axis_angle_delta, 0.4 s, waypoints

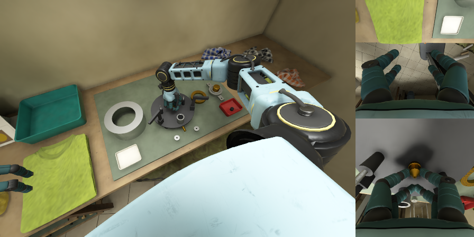R 474 -263 72, -22 -6 -97, 22 -97 1, 13, tips 18 -14 130, 19 15 130, -19 5 127, -19 -5 127. L 346 294 313, 0 -3 -100, -11 -99 3, 62, tips 19 39 131, 19 -39 131, -19 -39 131, -19 39 131. Base. Head -34 59. Camera 109 -38 665, 43 -29 -86, -56 -83 0

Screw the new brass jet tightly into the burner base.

right position: 0.1 0.5 0.1; rotation: 0.04 -0.03 -1.00 12.8; gripper: 0.0; thumb: 0.1 3.0 -1.8; index: 0.0 -4.4 -3.4; middle: 0.0 -3.3 -2.8; ring: 0.0 3.4 -2.8
left position: 0.0 0.0 0.0; gripper: 6.2; thumb: 0.0 0.0 0.0; index: 0.0 0.0 0.0; middle: 0.0 0.0 0.0; ring: 0.0 0.0 0.0
base: 0.0 0.0 0.0
